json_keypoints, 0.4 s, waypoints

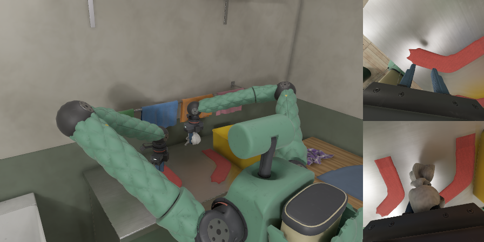R 735 -280 185, 1 0 -100, -11 -99 0, 19. L 620 46 161, 0 0 -100, 52 -85 0, 40. Base. Camera -328 718 948, 70 -59 -40, -64 -77 3
{"right": {"points": [734.4, -280.3, 305.3, 737.2, -260.8, 185.4, 732.8, -299.9, 185.3]}, "left": {"points": [620.0, 47.0, 281.3, 635.4, 20.7, 161.3, 604.1, 72.2, 161.2]}, "base": [0.0, 0.0, 0.000]}

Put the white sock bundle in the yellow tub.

{"right": {"points": [733.8, -280.1, 306.0, 736.1, -265.2, 186.0, 732.7, -294.8, 186.0]}, "left": {"points": [619.4, 47.6, 281.6, 634.9, 21.2, 161.7, 603.6, 72.7, 161.5]}, "base": [-5.2, -14.8, 0.000]}
